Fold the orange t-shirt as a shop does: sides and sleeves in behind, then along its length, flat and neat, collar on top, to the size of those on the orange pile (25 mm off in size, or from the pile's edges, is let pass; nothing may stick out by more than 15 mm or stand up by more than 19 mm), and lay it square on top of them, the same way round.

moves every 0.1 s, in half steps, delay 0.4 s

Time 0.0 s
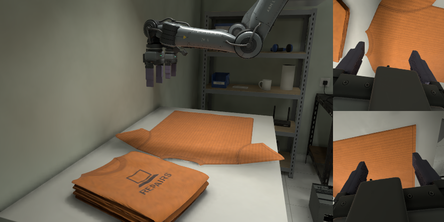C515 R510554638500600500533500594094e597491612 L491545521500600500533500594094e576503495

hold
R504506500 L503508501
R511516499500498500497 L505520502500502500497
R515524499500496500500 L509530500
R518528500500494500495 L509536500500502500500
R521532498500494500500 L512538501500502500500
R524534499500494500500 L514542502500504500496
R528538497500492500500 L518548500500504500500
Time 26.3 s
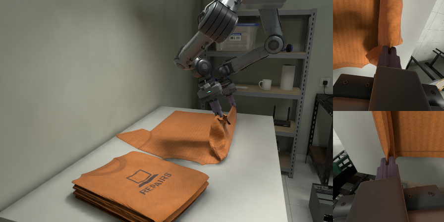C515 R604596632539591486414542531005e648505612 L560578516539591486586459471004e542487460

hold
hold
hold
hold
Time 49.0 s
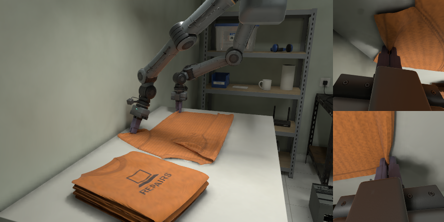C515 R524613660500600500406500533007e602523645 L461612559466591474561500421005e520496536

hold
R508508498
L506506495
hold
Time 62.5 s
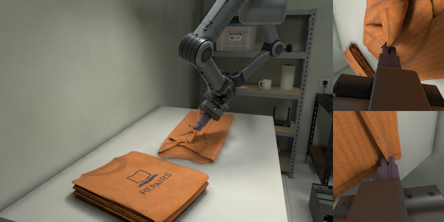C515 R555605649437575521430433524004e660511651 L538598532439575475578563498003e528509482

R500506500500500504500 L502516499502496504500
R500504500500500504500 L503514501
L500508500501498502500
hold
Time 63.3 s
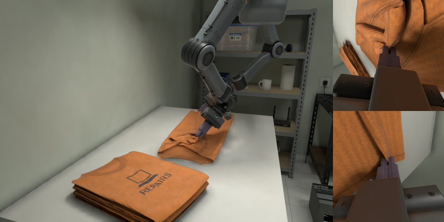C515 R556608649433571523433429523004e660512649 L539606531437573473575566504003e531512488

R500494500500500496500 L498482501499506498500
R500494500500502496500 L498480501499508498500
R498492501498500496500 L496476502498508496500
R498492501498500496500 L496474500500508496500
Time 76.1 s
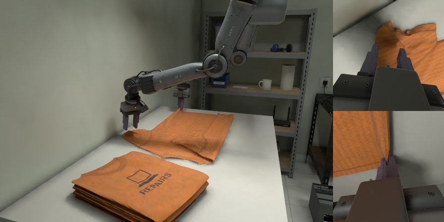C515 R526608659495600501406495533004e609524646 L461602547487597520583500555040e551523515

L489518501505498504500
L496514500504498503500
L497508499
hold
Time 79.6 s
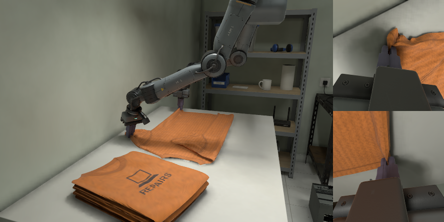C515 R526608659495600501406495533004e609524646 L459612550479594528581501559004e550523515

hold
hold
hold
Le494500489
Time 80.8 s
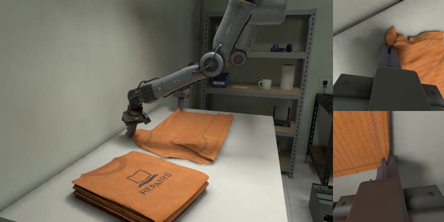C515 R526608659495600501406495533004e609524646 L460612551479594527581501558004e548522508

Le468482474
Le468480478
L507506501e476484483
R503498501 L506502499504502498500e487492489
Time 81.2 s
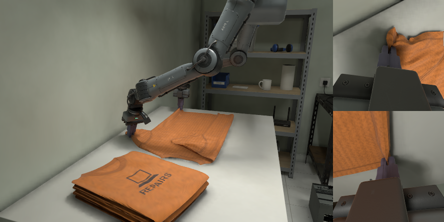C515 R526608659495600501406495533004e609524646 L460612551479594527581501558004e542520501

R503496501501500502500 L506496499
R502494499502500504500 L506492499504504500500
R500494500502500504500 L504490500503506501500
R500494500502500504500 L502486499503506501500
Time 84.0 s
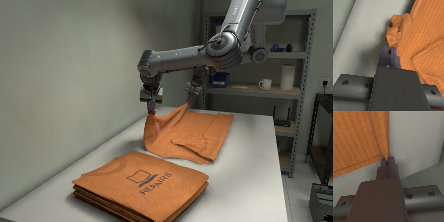C515 R537598656467594511411465531004e639519653 L488579539496585552599510491003e548509459

R521502493503500510500 L551506480502528508500
R521502493503500510500 L550510483500528509500
R519504493505500509500 L547514482500528509500
R519504493505500509500 L547520482500526509500
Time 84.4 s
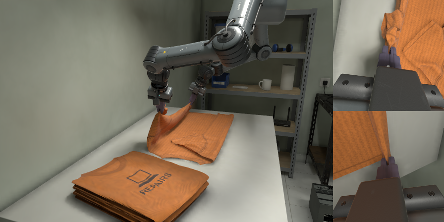C515 R541598654461591514414459530004e646516656 L499577534503584554594516470003e551505452

R513504495 L536518486502520508500e520498490
R508502498502500504500
hold
hold
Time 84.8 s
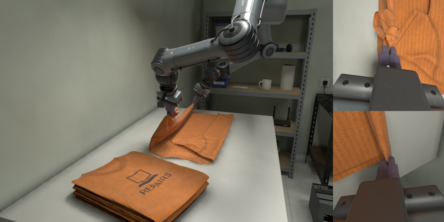C515 R546599652455588516417452529004e651513658 L510579530509585553584522451003e555501446

L500500500
hold
hold
hold
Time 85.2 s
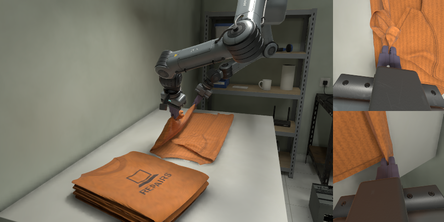C515 R547599652453586517418450528004e653511658 L513581529510584553580524446003e558501445

hold
hold
hold
hold
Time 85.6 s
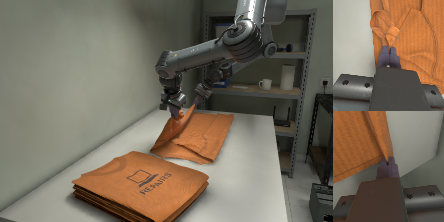C515 R547599652453586517418450528004e653512658 L513581529510584553581524446003e558501445

hold
R505502497499500503500 L514508493499510507500
R511506494501500506500 L529518487501520511500
R515508494502500508500 L539526484502524512500
R515508494503500510500 L537528485502522512500
R514508497503500510500 L535530489502520512500
R514510497504500507500 L530532489502518512500
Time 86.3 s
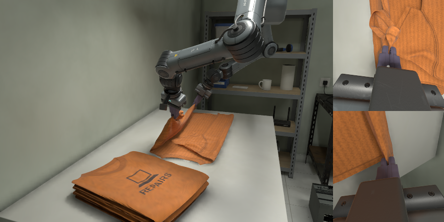C515 R548599652452586517419449528004e654511658 L514582529510585552578526443003e559500444

R512510496504500507500 L526530489504518512500
R509508495502500508500 L526528489504516512500
R509508495502500508500 L523526493504514512500
R508510498504500507500 L521526493504512512500
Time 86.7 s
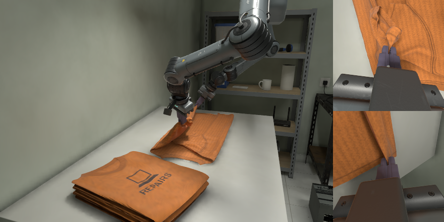C515 R551601651446583518422444528004e657510657 L522588526511585552565533432003e562499442

R506510499504500507500 L515524494504512512500
R505508497503500505500 L514522493506510511500
R506508499501500506500 L512518496506510511500
R504510500501500506500 L510518497505508509500
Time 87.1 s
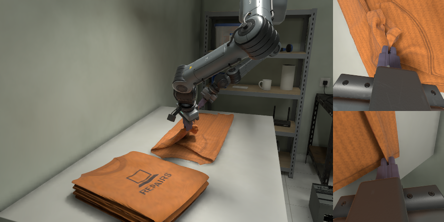C515 R553603650442579519425439526004e658510656 L528594524510584553553541426003e566498441

R504508498503500505500 L508518498505506509500
R501506497503500505500 L508516498505506509500
R502508499 L505514497504506507500
R500506500500500504500 L502512499504504507500
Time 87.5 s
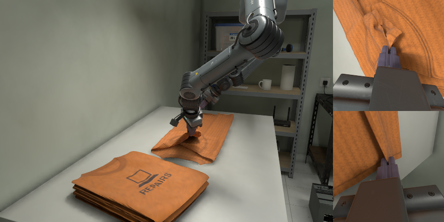C515 R554605649438576521428435525004e659510654 L531599523507583555543547423003e569498440

R501506502502500504500 L500510500505502506500
R503506501502500504500 L504510498505502504500
R500504500 L502510499503502505500
R500504500502500504500 L500508500503502505500
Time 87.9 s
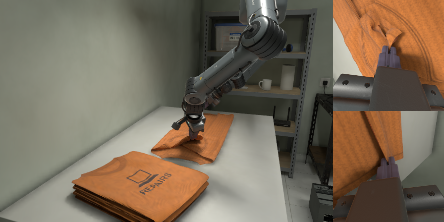C515 R555607649436574522430432524004e659511652 L533603522505582558536552423003e570499440

R500502500
hold
hold
hold
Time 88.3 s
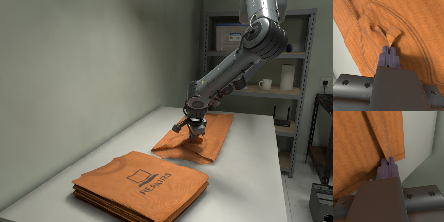C515 R555608649434572522432430524004e659512651 L533605522502580560533556424003e572500441

R502500499 L500502500
R504502498 L502502499
R506502499 L504502498
R508500498500500500509 L504502498500502500508
R507500496 L503502496
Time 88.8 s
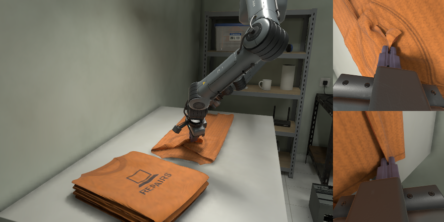C515 R555608649433571523433429523004e659512651 L533605522502579561532557424003e572500441

R505500497500500500510 L503500496500500500510
R504498498500500500507 L503498496500500500507
R504494500500500500517 L501496497500500500508
R504492500 L500494496
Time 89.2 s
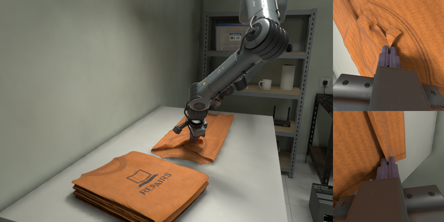C515 R557608649433571523433430523004e660512651 L534606522502580561532557424003e572500441

R506492499500500500513 L502494495500500500512
R509494495 L503496492
R512496496500500500520 L503498489500500500504
R519498493 L506500481
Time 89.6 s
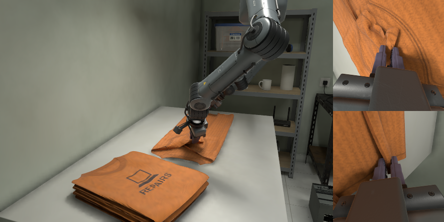C515 R558608648433571523433430523014e660511651 L534606521502579561532557424013e572499440

R525500492500500500503 L509500473500500500503
R530500489 L509500473
R528498490499502498503 L506500477500498500500
R527494491494506492500 L505496484491488500500
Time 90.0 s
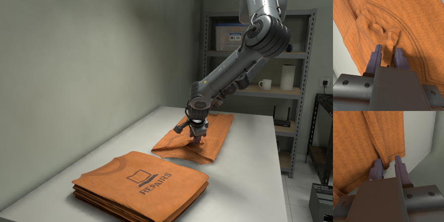C515 R559606648433571523433430523031e662510651 L534605519502580561532557424028e572498439

R525488492487508484503 L503492489481478498500
R525482492484510479500 L503486494477474499500
R524476494487510480500 L502478495478474498500e527486491
R520474492488508481500 L501474493481476498500
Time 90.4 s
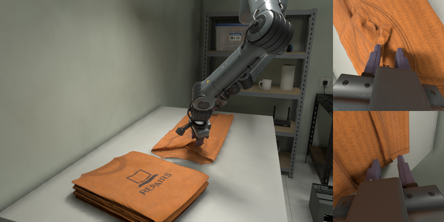C515 R565606646434572523432430524037e666508651 L536605514502580561532557424031e573495437

R520474492488508481503 L502474495481478498500
R517474493489508483500e512486510 L502474499484482499500
R516476496491506487500 L499476498486484498500
R513480495493506490500 L499480498488486499500
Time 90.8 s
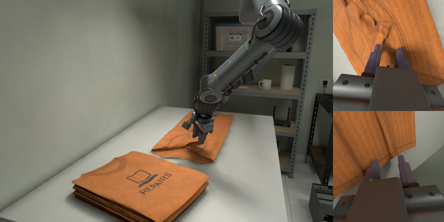C515 R571602644446582520426443535040e669504654 L537601512493588547546545424031e578491434

R510482497494504492500 L500482500491488500500
R505490497497502495500
L500498500497498499500
hold
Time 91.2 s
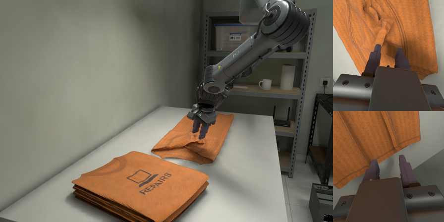C515 R575597642458589515422455543043e671500657 L537596511488593534558535426031e581489433

hold
hold
hold
L495500512501502502500
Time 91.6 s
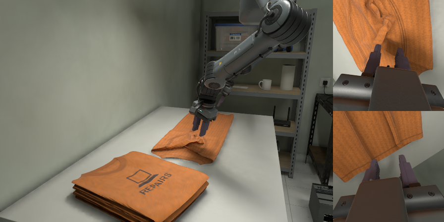C515 R577594642462591514421460546043e672499658 L537593510487595529562531428031e581489433

L489500526502502504500
L483502536500502504500
L478502541501502506500
L477502546501504506500
L477502548501504506500
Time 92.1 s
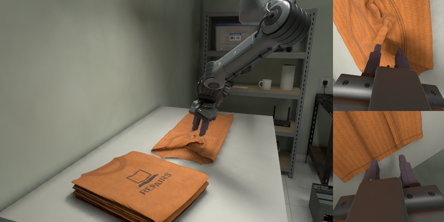C515 R577594641462591514421460546043e672499657 L537593511486595530562531428031e581490433

L474504550502504508500
L475506547503504510500
L476508541502504508500
L477510539502502508500
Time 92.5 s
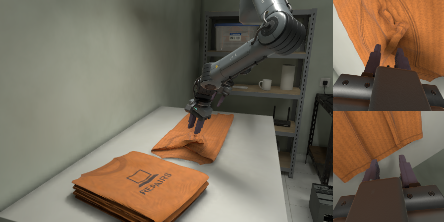C515 R577594642462591514421460546043e672499657 L532594520483594530559534427031e581497438

L479518533
L484526526501502502500
L486532521
L488536515
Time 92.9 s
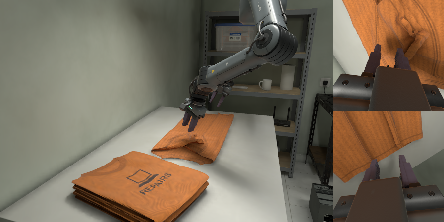C515 R577594642462591514421460546043e672499657 L527595530478592532554539426031e580504445

L491534514
L494528505
L502516495
R500500500 L509504486
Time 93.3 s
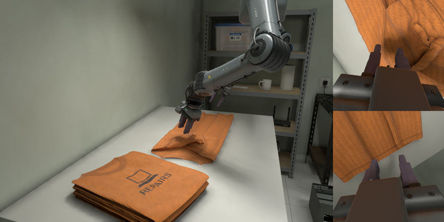C515 R576594642462591514421460546043e672499657 L523601537477591533553541425031e578510451

L511500483
L511500483
L513500482
L514500484
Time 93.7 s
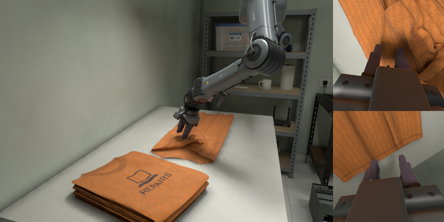C515 R576594642462591514421460546043e672499657 L522607538477591533553541425031e578512454

L512500485
L511500483e513492491
L511500483
L514502484
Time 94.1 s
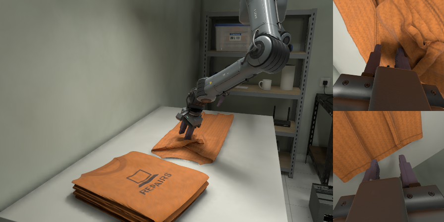C515 R576594642462591514421460546043e672499658 L524607534477591533553541425031e579510451

L511502483
L511500483
L511500483
L511500483
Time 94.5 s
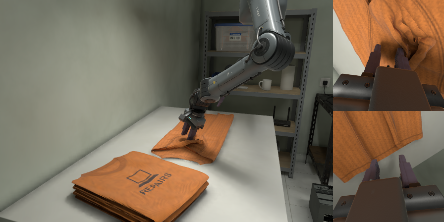C515 R576594642462591514421460546043e672499658 L527607531477591533553541425031e581508449

L511500483
L512500485
L512500485
L513502482
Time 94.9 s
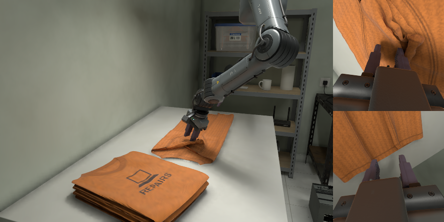C515 R576594642462591514421460546043e672499658 L530607527477591533553541425031e582505446

L513502482
L511500483
L511500483
L511500483
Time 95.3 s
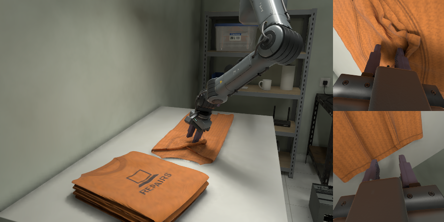C515 R576594642462591514421460546043e672499658 L532607523477591533553541425031e584503444

L512500485
L512500485
L511500483
L511500483
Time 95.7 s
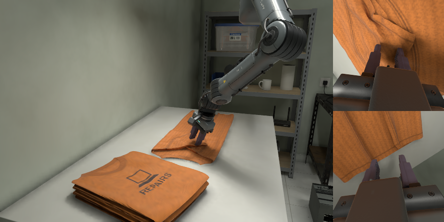C515 R576594642462591514421460546043e672499658 L535607519477591533553541425031e585500441

L511500483
L511500483
L512494485
L511484487
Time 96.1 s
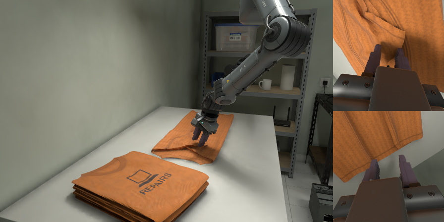C515 R576594642462591514421460546043e672499658 L538607516477591533553541425031e585497439

L509472486
L507464487
L504464491
L503470496
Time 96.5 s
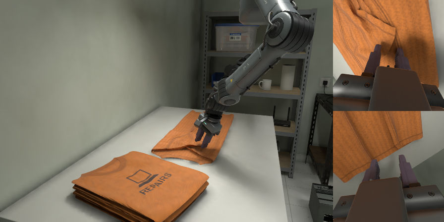C515 R576594642462591514421460546043e672499658 L540606512477591533553541425031e586494437

L504484498
hold
hold
hold
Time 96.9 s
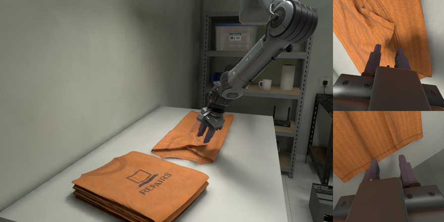C515 R576594642462591514421460546043e672499658 L542599510476591533553541425031e585488432

B499496496
B496484484
L502500504 B491469469
B488458459
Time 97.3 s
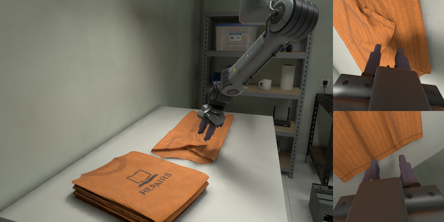C515 R576594642462591514421460546043e672499658 L542597509477591533553541425031e584486431

B487456458
B490464465
B494480480
hold
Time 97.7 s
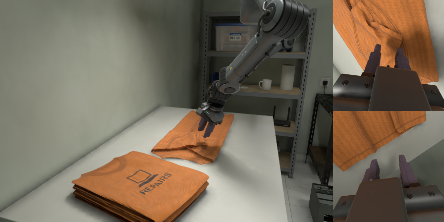C515 R587594651463591517424460551043e680499660 L544597521479591535548541422031e582486438

hold
hold
L502500504
hold
